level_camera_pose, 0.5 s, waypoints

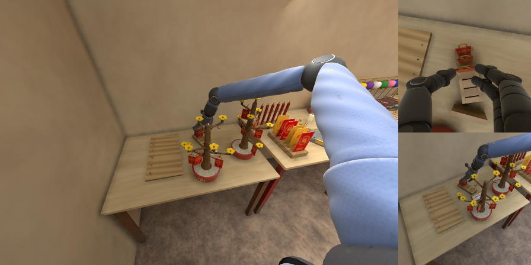R 14 608 822, -22 91 35, 93 9 36, 36, tips 0 -30 176, 15 31 178, -15 26 177. Base. Head -12 37. Camera 726, 0 61 80, 100 0 0
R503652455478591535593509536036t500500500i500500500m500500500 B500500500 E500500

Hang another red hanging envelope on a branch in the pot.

R487619430517596523598487483022t500503499i500494499 E501500
